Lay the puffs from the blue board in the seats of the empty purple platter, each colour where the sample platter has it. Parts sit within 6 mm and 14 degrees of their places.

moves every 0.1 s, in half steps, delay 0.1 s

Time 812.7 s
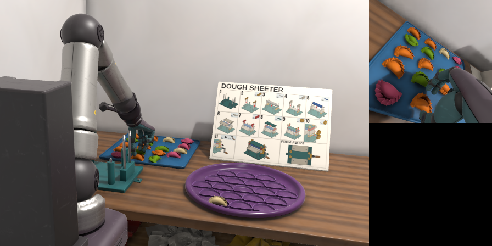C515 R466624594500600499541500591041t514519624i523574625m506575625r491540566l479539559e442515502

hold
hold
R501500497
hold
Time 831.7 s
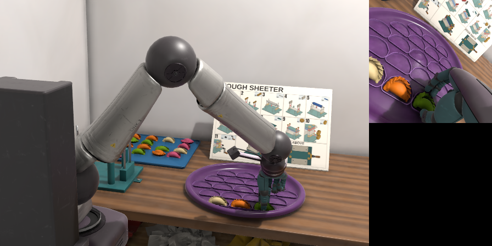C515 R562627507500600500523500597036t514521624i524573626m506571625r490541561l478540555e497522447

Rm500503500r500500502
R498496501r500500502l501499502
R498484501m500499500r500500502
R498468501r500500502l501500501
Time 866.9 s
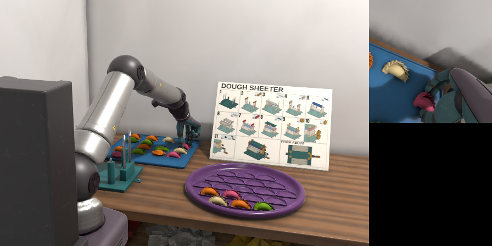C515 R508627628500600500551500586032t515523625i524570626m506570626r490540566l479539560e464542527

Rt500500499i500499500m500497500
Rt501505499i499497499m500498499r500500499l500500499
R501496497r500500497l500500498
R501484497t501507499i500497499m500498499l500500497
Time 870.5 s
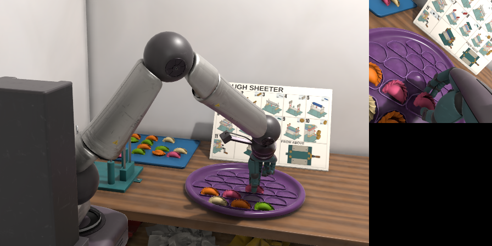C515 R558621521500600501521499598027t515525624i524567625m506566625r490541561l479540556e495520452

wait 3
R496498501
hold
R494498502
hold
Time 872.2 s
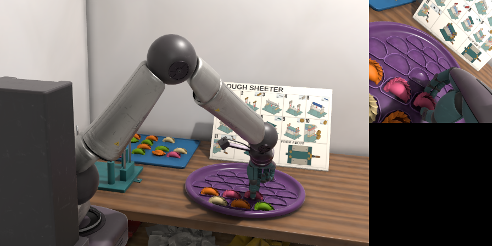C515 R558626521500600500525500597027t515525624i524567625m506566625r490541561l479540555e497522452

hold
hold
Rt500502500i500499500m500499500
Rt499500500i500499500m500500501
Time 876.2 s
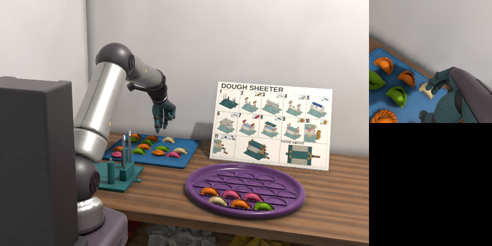C515 R482612634500600499529501596040t515520624i524575625m507574626r490540566l479539560e458533522

R456530589
R469536560
R483532534
R493522515
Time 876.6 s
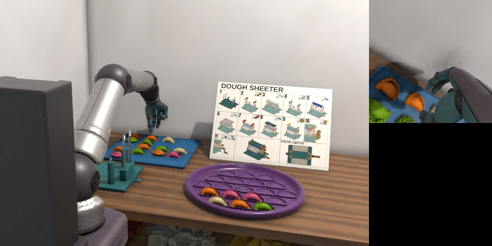C515 R475617648500600499530501595040t515520624i524575625m507574626r490540566l479539560e454549534

hold
hold
hold
hold
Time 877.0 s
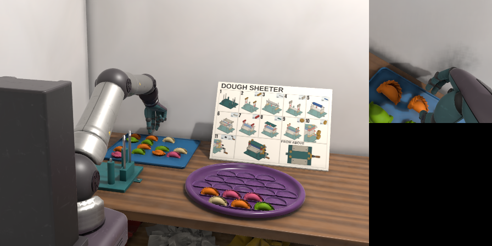C515 R474619649500600500530500595040t515520624i524575625m507574626r490540566l479539560e454552535

hold
hold
R503498497
R504498494
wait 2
R501498497
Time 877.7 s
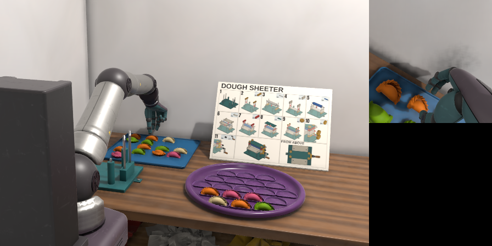C515 R475619649500600500530500595040t515520624i524575625m507574626r490540566l479539560e454552535

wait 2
R502520499
R500538500
R500548500
R500540500
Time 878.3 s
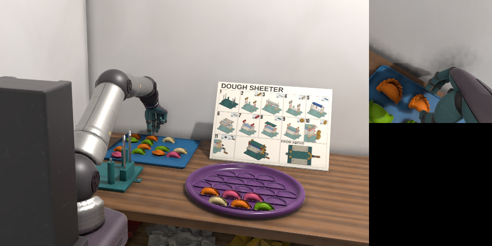C515 R475623649500600500530500595040t515520624i524575625m507574626r490540566l479539560e454553536

hold
R501510497
hold
hold
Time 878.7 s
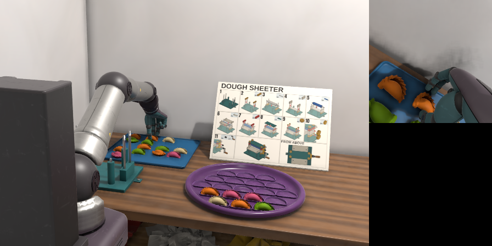C515 R475627649500600500530500595040t515520624i524575625m507574626r490540566l479539560e454555537

hold
Rt500505500i499495500m500494500
hold
Ri500495500m500494500
Rt500503500i500495500m500494500
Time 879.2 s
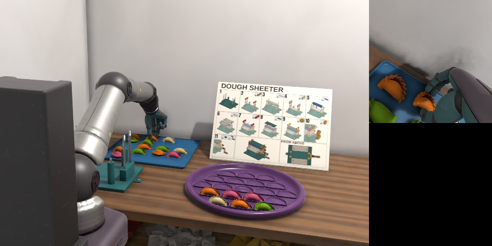C515 R475627649500600500530500595032t515523624i523570626m507569626r490540566l479539560e454555537

Rt500499500i500494500m500494500
Rt500501500i500499500m500499499
R501496497t501505499i500499499m500499498r500500498l500500498
R501484497m500500499r500500497
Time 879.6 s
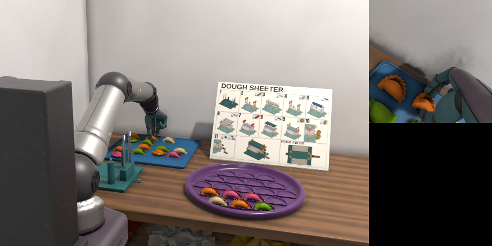C515 R475627649500600500530500595030t515522624i524567626m507566625r490540566l479539559e454555537

R502468495t501507499i500498500m500498500l500500497
R506446487r500500498
R511430472t500505499r500501498l500501498
R527428441500498500500i499497499m500497499
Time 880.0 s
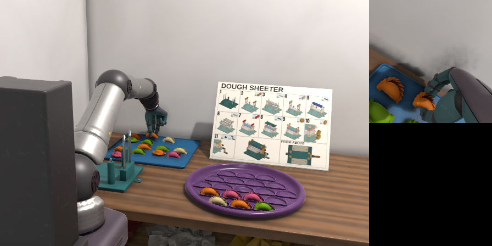C515 R475622649500600500530500595028t515525624i524568626m507567626r491540563l479539556e454553536

R541434408
R556454381
R565472369500498500500
R572488367
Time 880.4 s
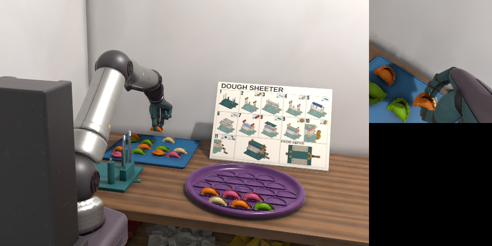C515 R481612636500600500529500596027t515525624i523567625m507566625r491541561l479540555e456538527

R579494367498496501500
R581498368
R584498369
R587500372500498500500
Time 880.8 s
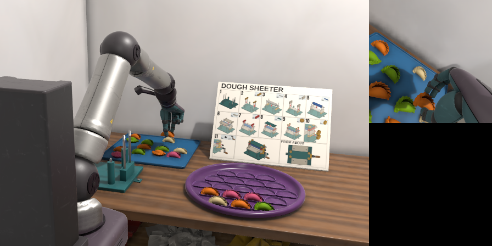C515 R493612615500600500528500596027t515525624i523567625m507566625r491541561l479540555e463525512

R590498373500498500500
R593498376
R594498378500498500500
R597500381500496500500
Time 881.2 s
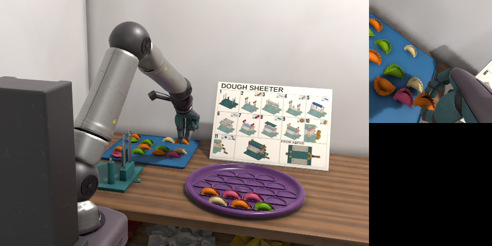C515 R507612596500600500527500596027t515525624i523567625m507566625r491541561l479540555e471518498

R597500381
R599498382
R600498384
R600498384498498501500
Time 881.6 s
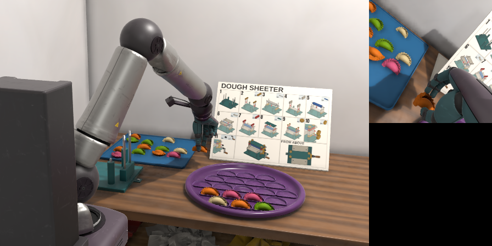C515 R522612578500600500525500597026t515525624i523567625m507566625r491541561l479540555e479516485

R601498386
R603500385500496500500
R603500385
R603500385
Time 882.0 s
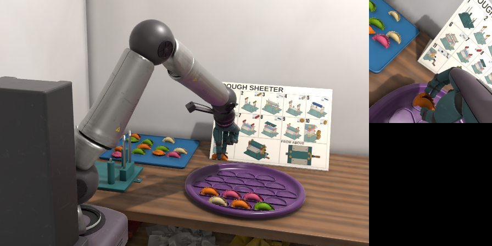C515 R538612560500600500524500597026t515525624i523567625m507566625r491541561l479540555e485516474

R600498384500498500500
R600498384500498500500
R599500382
R598504383500498500500
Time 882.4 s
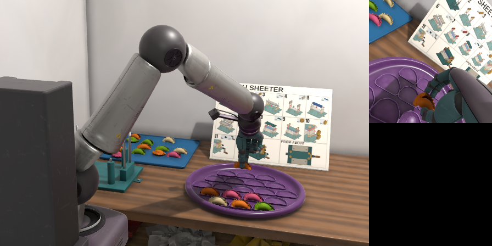C515 R554612542500600500523500597026t515525624i523567625m507566625r491541561l479540555e492518464

R594510384
R585522394500498500500
R570534408500498500500
R550544434
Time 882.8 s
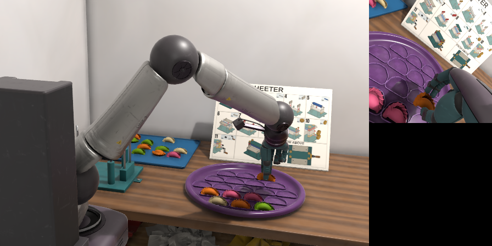C515 R569614525500600500522500598026t515525624i523567625m507566625r491541561l479540555e498522456

R530544459
R514534480
hold
hold
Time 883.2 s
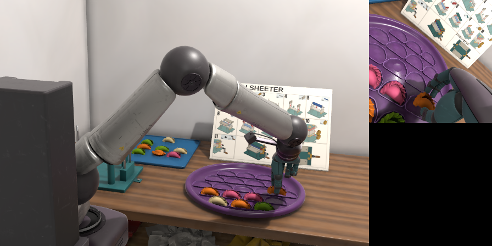C515 R574620518500600500521500598026t515525624i523567625m507566625r491541561l479540555e503527452

hold
hold
R497498499
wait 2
R496498500
R494498500
hold
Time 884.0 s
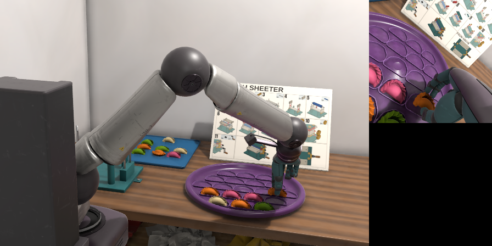C515 R574621518500600500521500598026t515525624i523567625m507566625r491541561l479540555e504527452

hold
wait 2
R498512501500498500500
R498524501
R498532501
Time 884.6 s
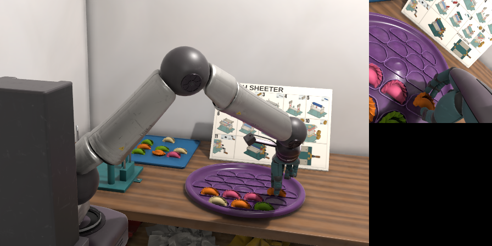C515 R573621518500600500521500598026t515525624i523567625m507566625r491541561l479540555e504527452

R497530499
hold
R497510499
hold
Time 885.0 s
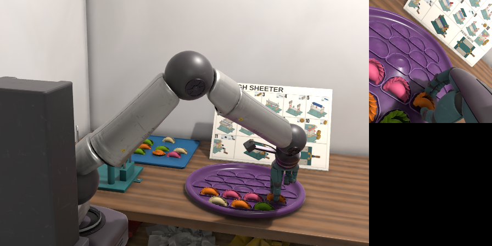C515 R573626518500600500520500598026t515525624i523567625m507566625r491541561l479540555e506529452

Rt499504500i500498500m499498500r499500499
hold
hold
Rt500503499
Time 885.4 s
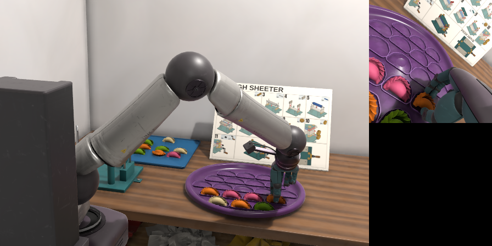C515 R573626518500600500521500598026t514525624i524567626m506565626r490541561l479540555e506530452

R497498499t500501500i500499500m500499500
Rt500499500i500501500m500501500
Rt500497500i500504500m500504500
Rt500495500i500506500m500506500
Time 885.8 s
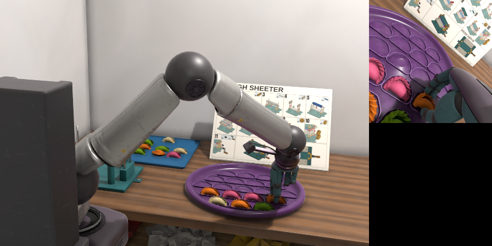C515 R573626518500600500521500598027t514524625i524567626m506566626r490541561l478540555e506530452

Rt501495500i500506500m500509500r500500502l500500502
Rt501497500m500506500r500499503
Rr500500504
Rr500500502l500500502
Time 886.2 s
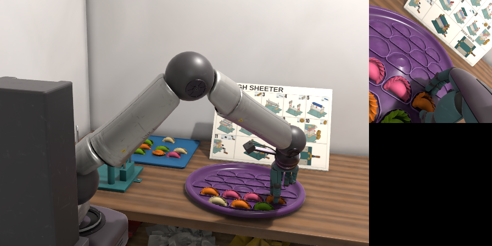C515 R573626518500600500521500598040t515520624i524574626m506574626r490540563l478540557e506530452

Rr500500502
R497496499
R497484499l501499501
R496468501
